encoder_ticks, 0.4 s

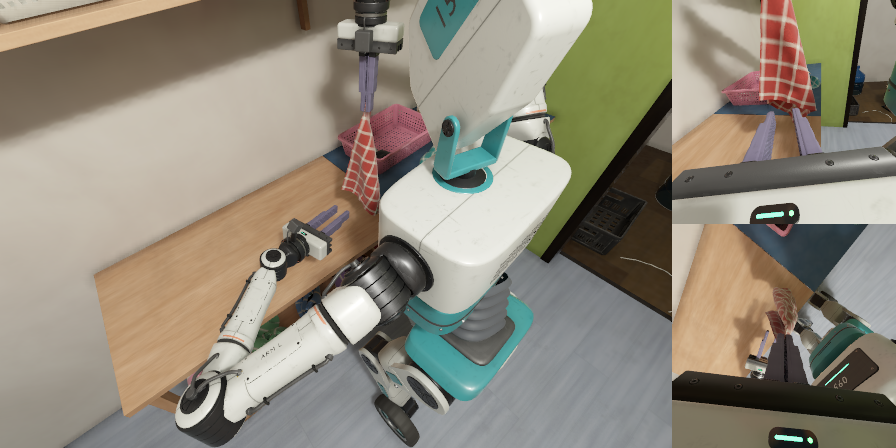R joints 149 19 -110 78 -31 101 124, 369 -62 416, -3 11 -99, -92 -40 -2, 2. L joints 32 75 -55 131 145 -25 -83, 357 66 148, 21 -96 -21, -98 -21 0, 30. Torso joints 301. Base. Camera -118 419 773, 54 -38 -75, -66 -75 -9
3747,2259,800,2931,1694,3193,3457,2,2413,2907,1422,3537,3695,1765,1102,30,301,0,0,2048

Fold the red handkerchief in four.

3759,2266,776,2934,1708,3178,3546,0,2411,2908,1417,3548,3686,1784,1109,30,301,0,0,2048
